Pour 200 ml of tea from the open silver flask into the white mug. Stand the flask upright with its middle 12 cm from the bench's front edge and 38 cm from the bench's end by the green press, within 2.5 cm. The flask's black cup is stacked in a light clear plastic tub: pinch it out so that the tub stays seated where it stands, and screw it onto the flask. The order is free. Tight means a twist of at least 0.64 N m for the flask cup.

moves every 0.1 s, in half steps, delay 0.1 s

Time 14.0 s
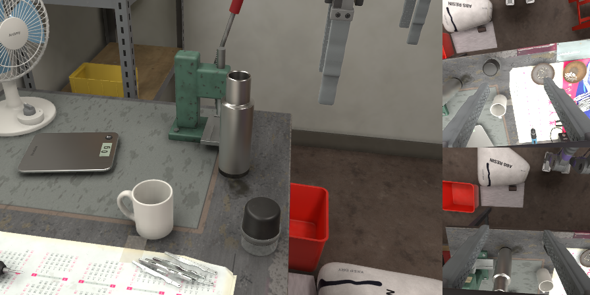C534 R587566445500600500481500402080e657512369 L534558374500600500481500402080e610521310

hold
R493508504501498504500 L499512502501502502500
R478522511501498511500 L500534506506508508500
R462538519501496519500 L501560511510514515500
R447554527499492527500 L500582515513520520500
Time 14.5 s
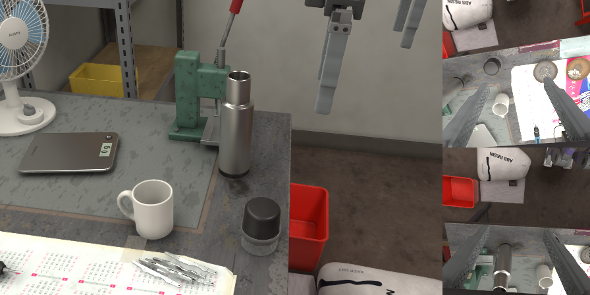C534 R584569446495600500482499402080e656512369 L534563375496600503477502403080e612520308

R435564532499490533500 L500596516517522523500
R431566533501492535500 L499602518519524524500
R431566533501492535500 L499602518519524524500
R434566532501492535500 L501600519516524525500
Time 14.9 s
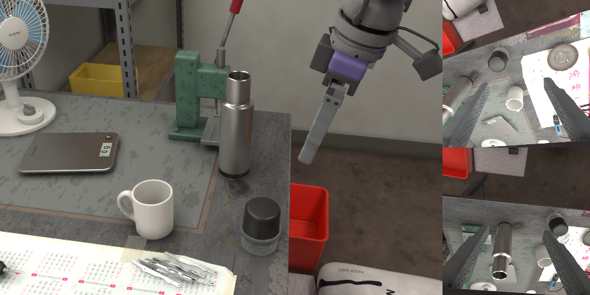C534 R570583453471596499489496401080e653512372 L534584378481597517460508409080e622515299

R433564534501492535500 L501600519516524525500
R433564534503490536500 L501600519517524523500
R431564533503490536500 L501600519519524524500
R433564534501492535500 L500598523519524524500
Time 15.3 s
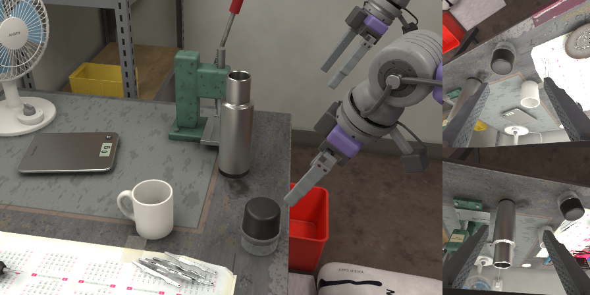C534 R556597460447585498497495400080e647513380 L534606382469589533443511419080e626514296

R434562532501492535500 L498596524517524523500
R434562530501492535500 L493596527517524523500
R433564526501490533500 L490596530516524525500
R432564521501490533500 L487594534516522525500
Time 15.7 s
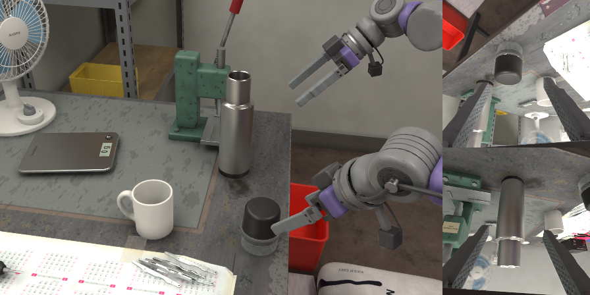C534 R541610467427569494505496400080e637517394 L533627388461577551428509432080e618517302

R432560513501492533500 L486590538517522523500
R434558505499492533500 L483588539517524521500
R444548500500492529500 L482574535514520518500
R459536497501494521500 L486554527510514515500
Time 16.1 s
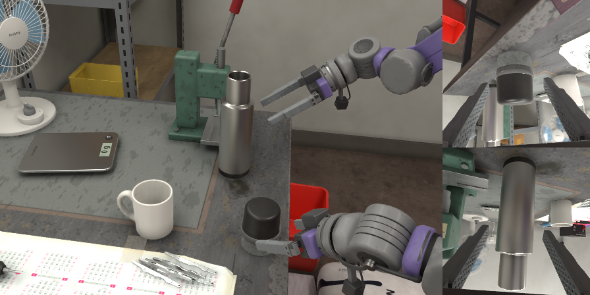C534 R527623469413549489512499401080e625528411 L530646396459562567416503445080e599529316

R478520496499498510500 L494530515506510510500
R493508496499500504500 L499512504
hold
hold
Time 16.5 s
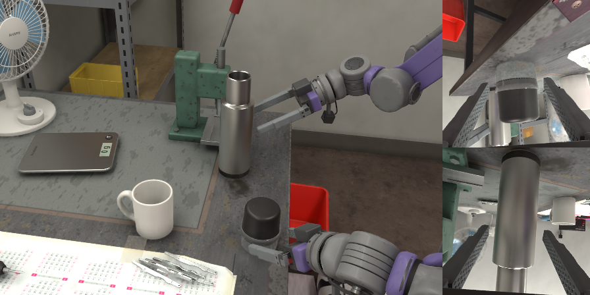C534 R523627469410542488513500401080e619534417 L528651399459557571413500450080e591538322

R498500501 L499500502
R488506499 L495506509
R474514495 L491512518
R464522495 L487516524
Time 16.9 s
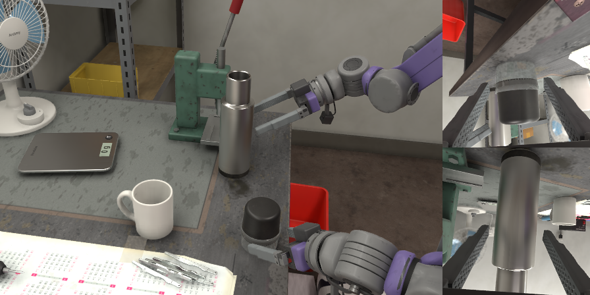C534 R521628468410542488513500401080e619535417 L528652400459557571413500450080e591538322

R458524495 L485518525
R456524494 L485518527
R456524493 L486518527
R464520495 L487516524
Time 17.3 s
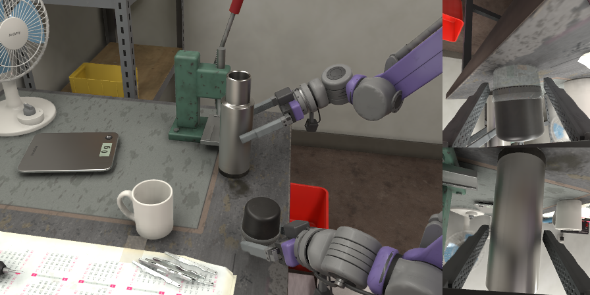C534 R512633467410542488514500401080e614539419 L525656406459557571413500450080e588542326

R472516495 L491512518
R484508498 L495506511
R494502498
hold
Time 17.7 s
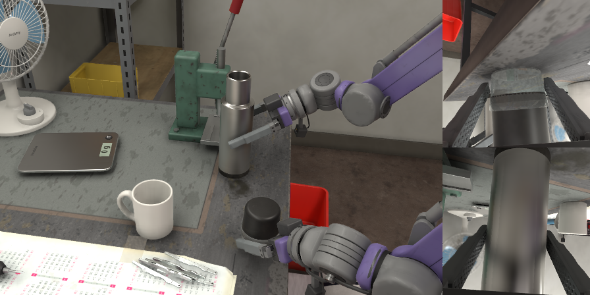C534 R507636466410542488513499401080e610543420 L523658409459557571413500450080e587545328

R500500500502500501460 L501500498500500500492
R500500500502500501460
R500500500500500500460
R501500498500500500490 L500500500500500500495
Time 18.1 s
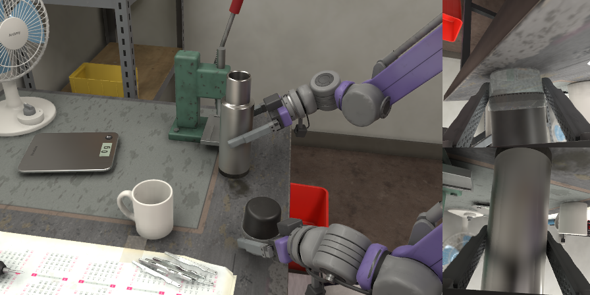C534 R507636466410542488513500401074e610543420 L523658409459557571413500450074e587545328

R500500500500500500490
R500500500500498500490
hold
R500500500500500500500
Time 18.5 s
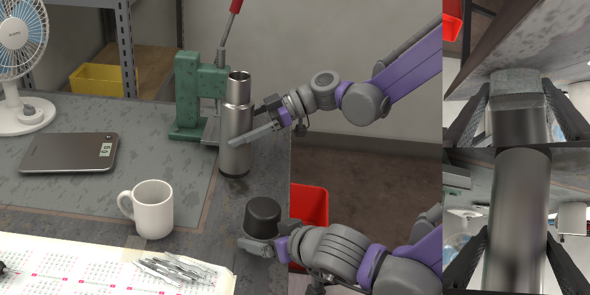C534 R507636466410542487514500401074e610543420 L523658409459557571413500450074e587545328

hold
hold
hold
hold
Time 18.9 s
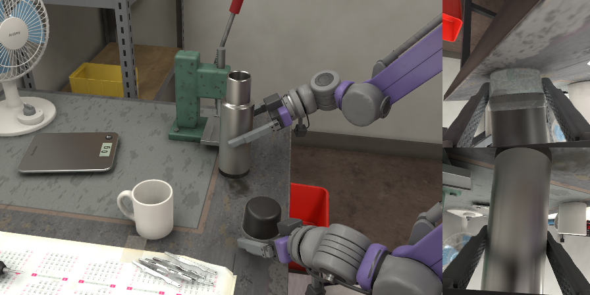C534 R507636466410542487514500401074e610543420 L523658409459557571413500450074e587545328

R500478500
R497458495502500499500
R485448477513500499500
R472450457525500498500
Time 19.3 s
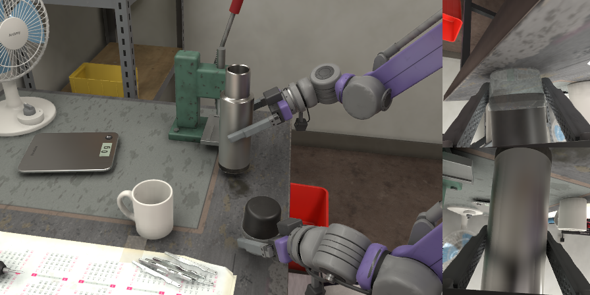C534 R507631466411543488514502401074e612540418 L523658409459557571413500450074e587545328

R461468444532500496500
R455490443536500497500
R449502451538500498500
R444504462538500496500
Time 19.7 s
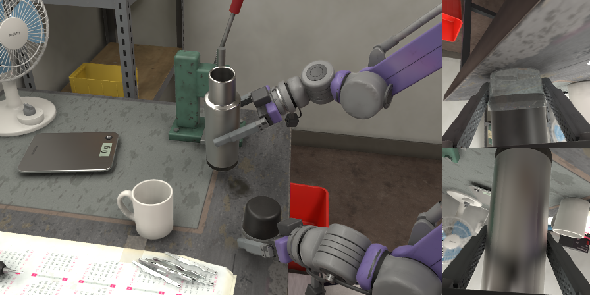C534 R498626455412547500514526405074e612534407 L523658409459557571413500450074e587545328

R438504475536500495500
R433502488536500495500
R432502500538500496500
R433502509536500495500
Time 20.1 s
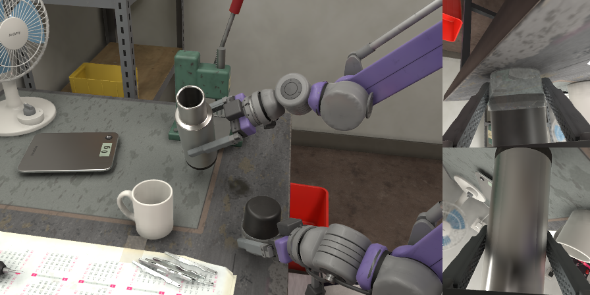C534 R484627450414549513516551415074e607535402 L523658409459557571413500450074e587545328

R443506512536500497500
R454508508534500497500
R469510506534500497500
R482512506532500496500
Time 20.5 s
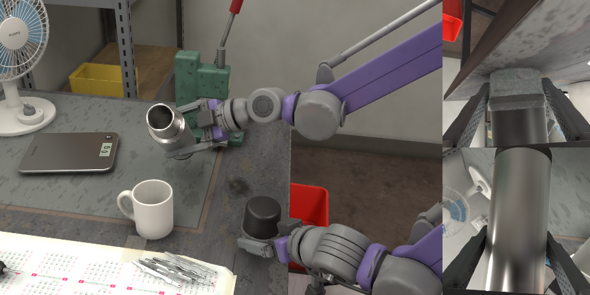C534 R472629452415546525518571431074e600542401 L523658409459557571413500450074e587545328

R493512502532500496500
R498512501530500498500
R500510500528500497500
R502508501526500497500
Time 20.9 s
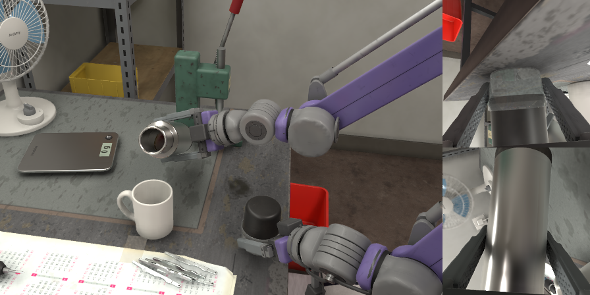C534 R470632453416541535520584449074e596545400 L523658409459557571413500450074e587545328

R502506501523500498500
R503504503521500497500
R501502504519500497500
R501500504517500498500
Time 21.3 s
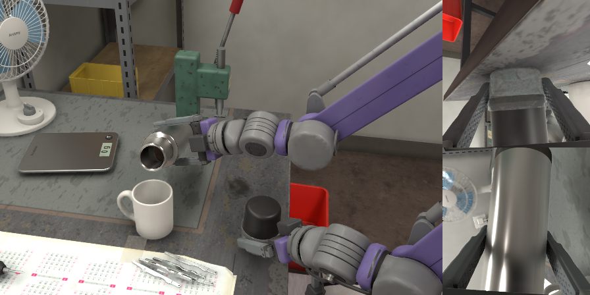C534 R470634453417537542522591464074e594548399 L523658409459557571413500450074e587545328

R501500502515500500500
R501498502513500499500
R502498501509500498500
hold
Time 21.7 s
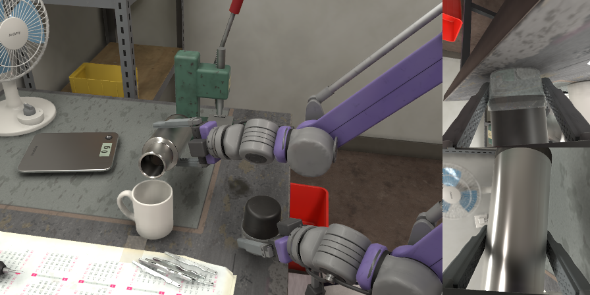C534 R470634454417533545523594473074e592549399 L523658409459557571413500450074e587545328

hold
hold
R502494501504500501500
R501492502506500500500
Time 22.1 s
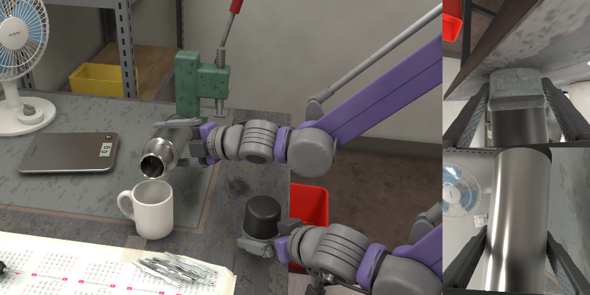C534 R470635454417533546523594474074e592550399 L523658409459557571413500450074e587545328

R500492500508500500500
R500492500508500500500
R502494501508500500500
R502494501507500498500
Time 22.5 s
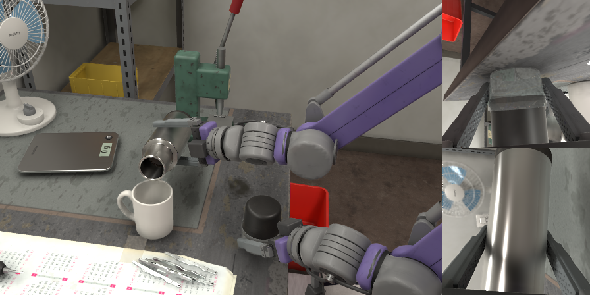C534 R470633454417531547523595479074e592550398 L523658409459557571413500450074e587545328

R502494501504500499500
hold
hold
hold
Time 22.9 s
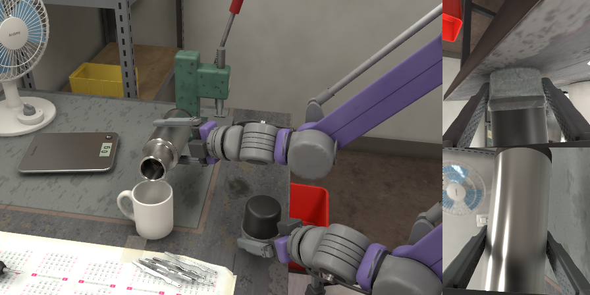C534 R470633454418530548524595481074e592550398 L523658409459557571413500450074e587545328

hold
R500496500504500499500
R500494500
R501494498504500499500
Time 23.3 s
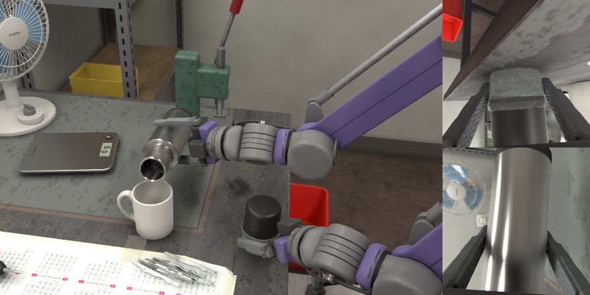C534 R470633455418530549524595482074e592550398 L523658409459557571413500450074e587545328

R502494499506500500500
R502494501506500500500
R500494500506500502500
R500494500504500501500
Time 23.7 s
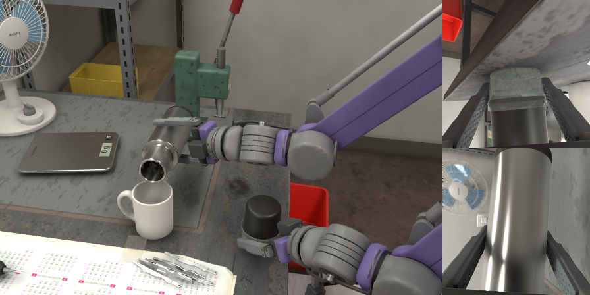C534 R470632455418528550524596485074e592550398 L523658409459557571413500450074e587545328

hold
R502496499502500499500
hold
R501496498502500501500
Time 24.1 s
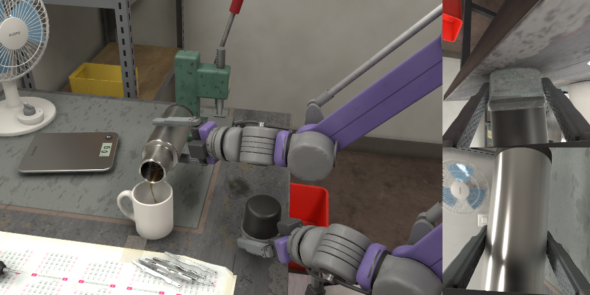C534 R470632455418528550525596487074e592550398 L523658409459557571413500450074e587545328

R500496500502500501500
hold
R502496501502500501500
hold
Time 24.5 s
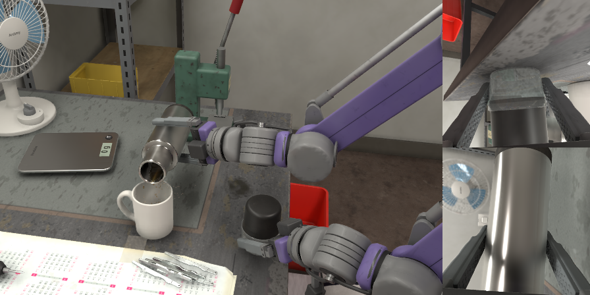C534 R470632455418527550525596488074e592550398 L523658409459557571413500450074e587545328

R501496498502500499500
R501494498
R501494498502500501500
hold
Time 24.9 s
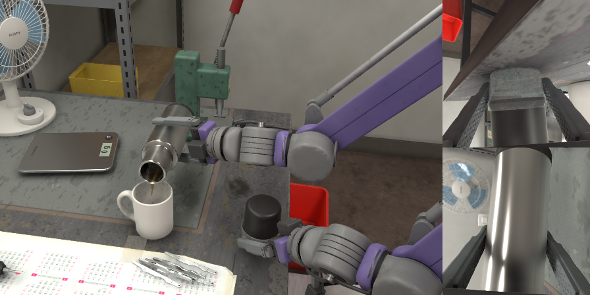C534 R470631454418527551525596489074e592550398 L523658409459557571413500450074e587545328

R500498500502500501500
hold
hold
hold
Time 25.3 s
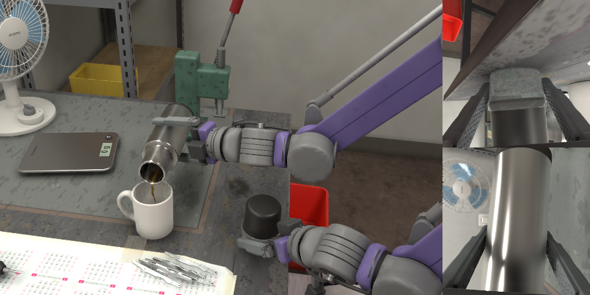C534 R470631455418527551525596490074e592550398 L523658409459557571413500450074e587545328

hold
hold
R502496499502500501500
hold
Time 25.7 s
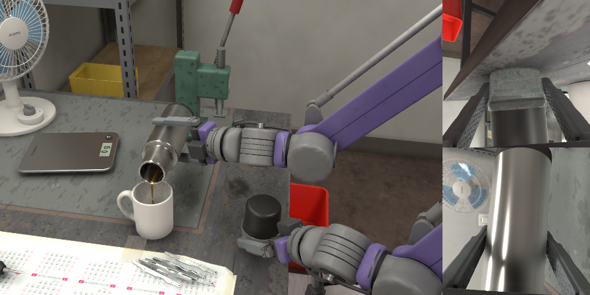C534 R470631455418527551525596490074e592550398 L523658409459557571413500450074e587545328

hold
R500496500502500501500
hold
R500496500502500499500
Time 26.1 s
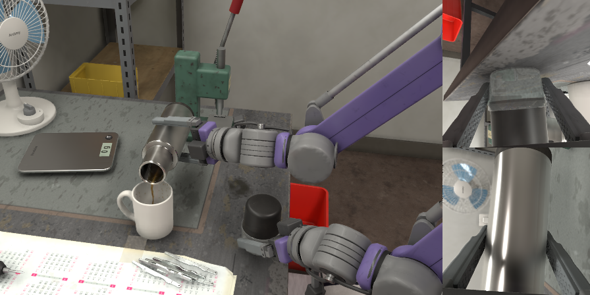C534 R470631455418526551525596491074e592550398 L523658409459557571413500450074e587545328

hold
R501496498502500501500
R501496498502500501500
hold
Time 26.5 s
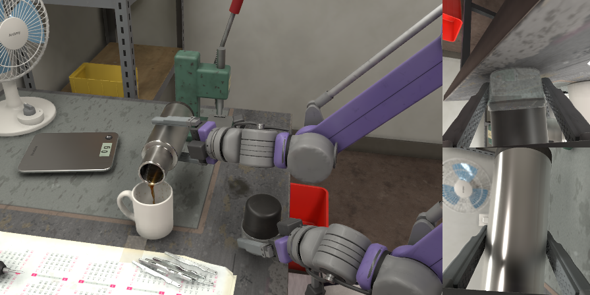C534 R470631454418526551525596492074e592550397 L523658409459557571413500450074e587545328

R502496501502500501500
hold
R500496500502500501500
R501496498
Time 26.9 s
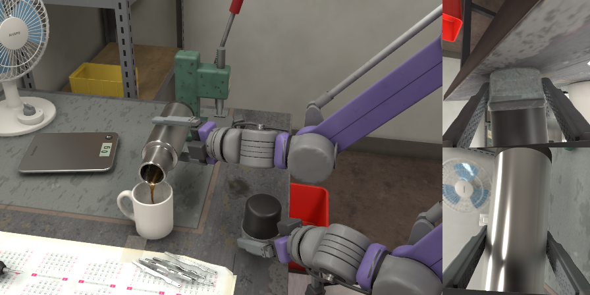C534 R470631455418525552525597493074e592550397 L523658409459557571413500450074e587545328

R501496498502500499500
hold
R500496500502500501500
R500496500502500501500
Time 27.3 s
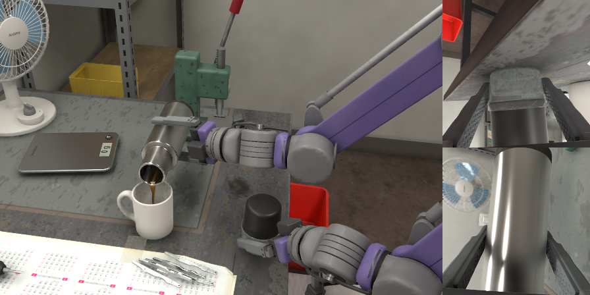C534 R470630454418525552526596494074e592550397 L523658409459557571413500450074e587545328

hold
R502498499
hold
hold
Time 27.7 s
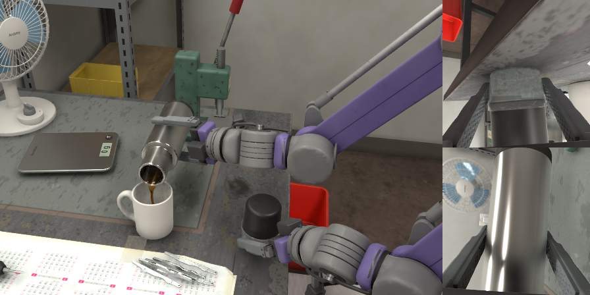C534 R470630454418525552526597495074e592550397 L523658409459557571413500450074e587545328

hold
hold
hold
hold
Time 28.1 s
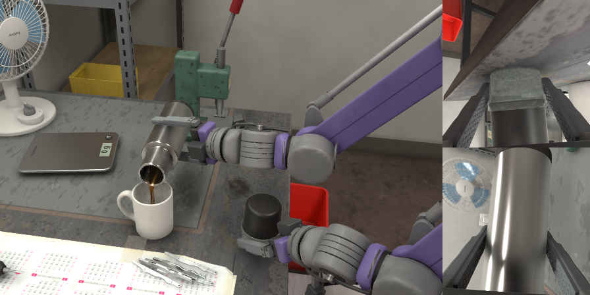C534 R470630454418525552526597495074e592550397 L523658409459557571413500450074e587545328

R500496500502500501500
hold
R501496498502500501500
hold
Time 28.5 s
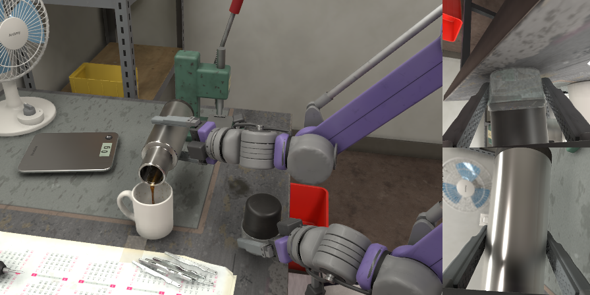C534 R470630454418524552526597495074e591550397 L523658409459557571413500450074e587545328

R501498498502500501500
hold
R500496500502500499500
hold
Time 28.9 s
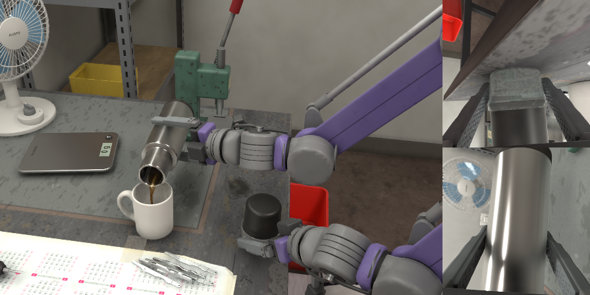C534 R470630454418524553525597496074e591550397 L523658409459557571413500450074e587545328

R502496501502500501500
R502496499
R502496501502500501500
R500496500
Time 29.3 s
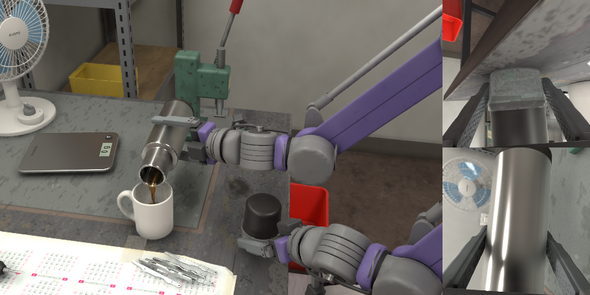C534 R470630454418523553526597497074e591550397 L523658409459557571413500450074e587545328

R500496500
R501496498502500501500
R501494498
R500496500502500499500
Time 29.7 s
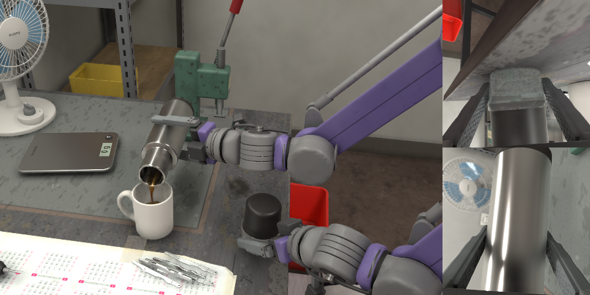C534 R470629454418522553526597499074e591550397 L523658409459557571413500450074e587545328

R502496501
hold
R501496498502500501500
R500496500
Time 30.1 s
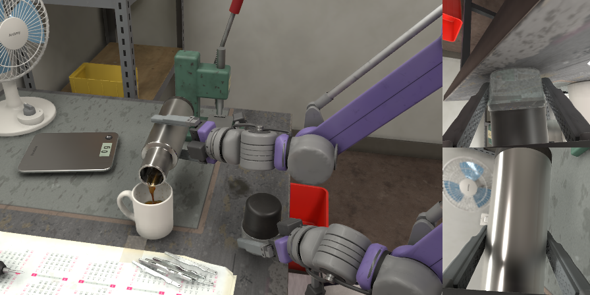C534 R470629454418523553526596499074e592550397 L523658409459557571413500450074e587545328

R500496500
hold
hold
hold
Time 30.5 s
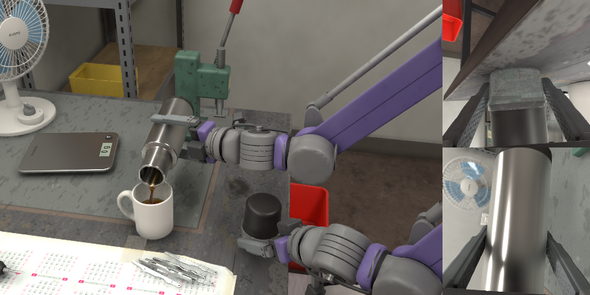C534 R470629454418522553526596500074e591550397 L523658409459557571413500450074e587545328

hold
hold
hold
hold
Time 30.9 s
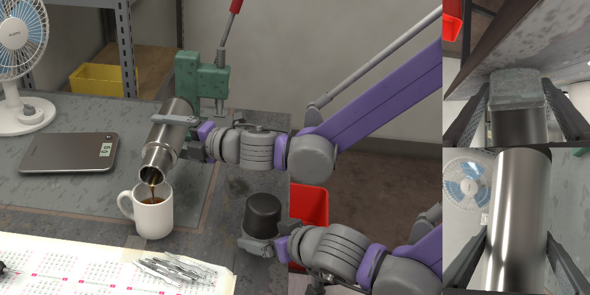C534 R470629454418522553526596500074e592550397 L523658409459557571413500450074e587545328

hold
R501496498502500501500
hold
R502496499
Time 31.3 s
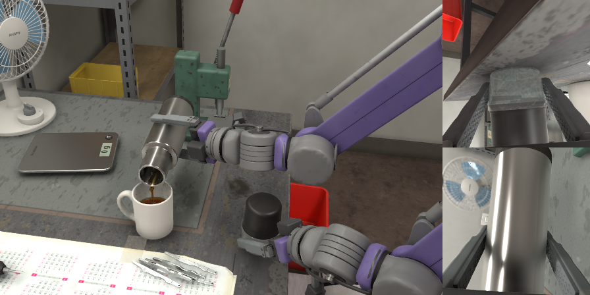C534 R470628454418522554526597501074e591550397 L523658409459557571413500450074e587545328

R502496501
R500502500494500500500
R500510500485500502500
R502518501474500503500
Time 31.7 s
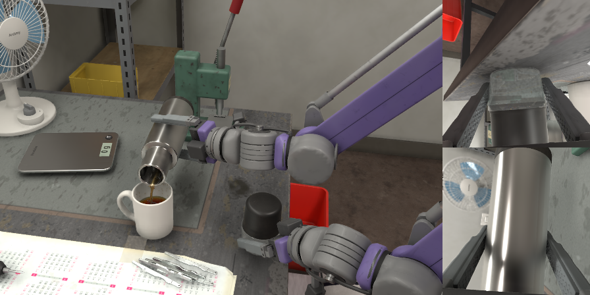C534 R470629454418523553526597498074e592550397 L523658409459557571413500450074e587545328

R502524501466500503500
R501520498464500505500
R499512496462500504500
R500502494462500504500
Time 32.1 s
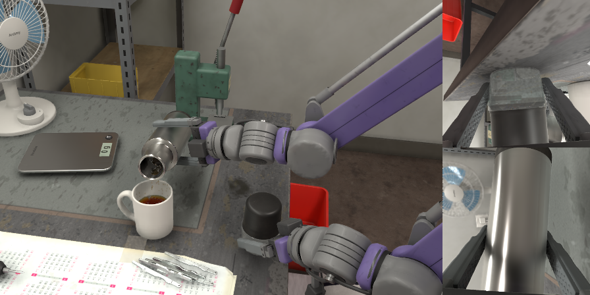C534 R470634454418533546523594474074e592549398 L523658409459557571413500450074e587545328

R500492494462500504500
R502484494461500506500
R503478497461500506500
R509478498464500505500
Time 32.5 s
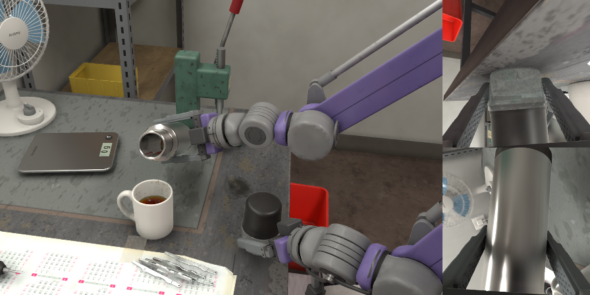C534 R470632453416542535520583447074e595546400 L523658409459557571413500450074e587545328

R517480498462498502500
R528484497462496502500
R539486494462496504500
R549488494462496502500
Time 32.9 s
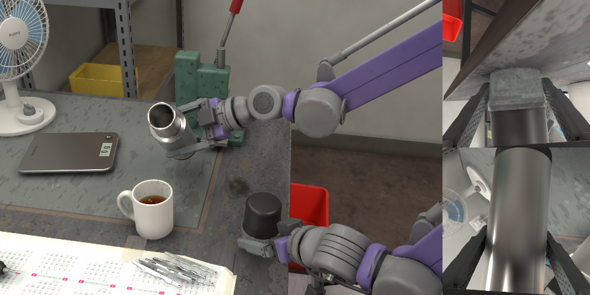C534 R474629452415548520519565427074e600541402 L523658409459557571413500450074e587545328

R555490494462494502500
R560492491462492502500
R564492492462492502500
R569492491463492500500
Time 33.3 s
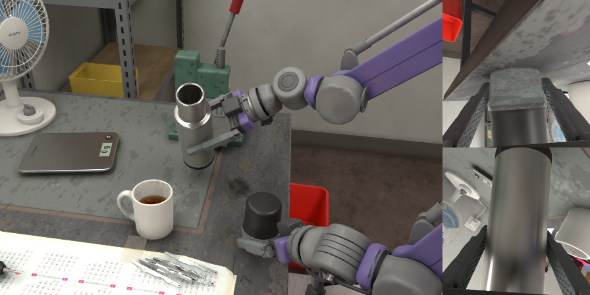C534 R486627451413550502522542412074e606537404 L523658409459557571413500450074e587545328

R568492493463492500500
R569492491463492500500
R566496493462492502500
R562510494465492501500
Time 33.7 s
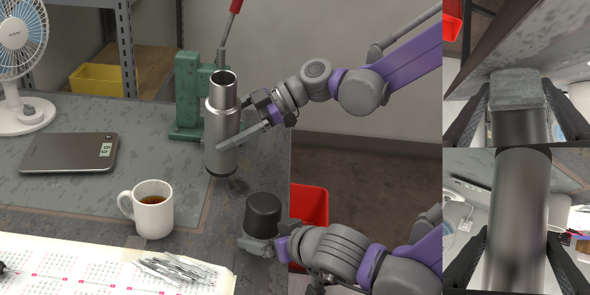C534 R501625449413547483527517405074e612534408 L523658409459557571413500450074e587545328

R553526496471494500500
R532542498484496500500
R511548499494498498500
R501536498
